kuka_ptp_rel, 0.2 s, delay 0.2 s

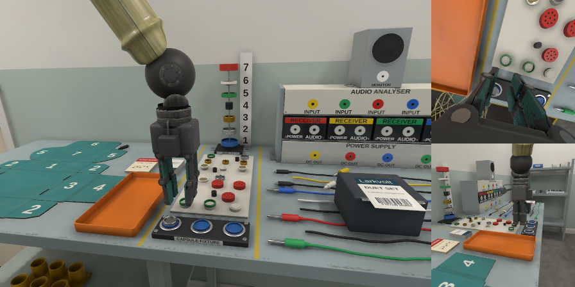R joints 133 0 -42 129 -111 31 110, 468 -510 63, -1 -1 -100, -45 -89 1, 29. Torso joints 616. Base. Camera 5 -450 316, 91 -27 -31, -29 -96 -3

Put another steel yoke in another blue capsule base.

PTP_REL {A1 -2.94, A2 0.89, A3 -1.77, A4 -6.53, A5 -2.79, A6 3.81, A7 3.98}
